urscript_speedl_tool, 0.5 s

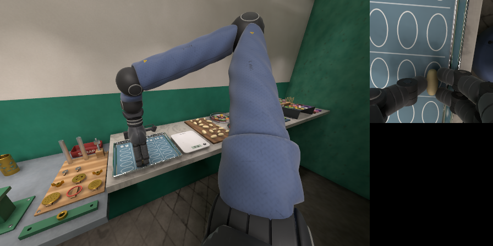R -200 374 461, 0 100 0, 47 0 -88, 11, tips 0 -17 177, 15 17 178, -15 17 178. Base. Head -56 22. Camera 406, 0 38 92, 100 0 0

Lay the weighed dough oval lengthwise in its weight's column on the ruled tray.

speedl(in_tool([0.000, 0.002, 0.013, 0.00, 0.00, 0.00]), a=5)
rq_move(255)
set_thumb([0.000, 0.000, 0.000])
set_index([0.000, 0.000, 0.000])
set_middle([0.000, 0.000, 0.000])
set_base([0.000, 0.000, 0.000])
set_head([0.00, 0.00])
